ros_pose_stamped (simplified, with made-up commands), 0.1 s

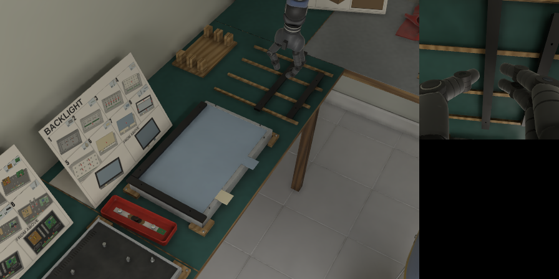R 809 -628 68, 5 0 -100, -100 -1 -5, 33, tips 0 -29 176, 15 27 178, -15 27 178. Base. Camera 234 793 1304, 36 -57 -74, -84 -54 0
pose: {position: {x: 0.8088, y: -0.6278, z: 0.0680}, orientation: {x: -0.709, y: 0.704, z: -0.019, w: 0.018}}
gripper: {position: 0.0334}
thumb: {thumb_x: 0.0000, thumb_y: -0.0285, thumb_z: 0.1762}
index: {index_x: 0.0152, index_y: 0.0274, index_z: 0.1778}
middle: {middle_x: -0.0152, middle_y: 0.0274, middle_z: 0.1781}
base: {forward: 0.0000, left: 0.0000, turn_left: 0.000}

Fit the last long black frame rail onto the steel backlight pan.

pose: {position: {x: 0.8090, y: -0.6279, z: 0.0576}, orientation: {x: -0.709, y: 0.704, z: -0.022, w: 0.017}}
gripper: {position: 0.0337}
thumb: {thumb_x: 0.0000, thumb_y: -0.0292, thumb_z: 0.1761}
middle: {middle_x: -0.0152, middle_y: 0.0278, middle_z: 0.1777}
base: {forward: 0.0000, left: -0.0001, turn_left: -0.001}
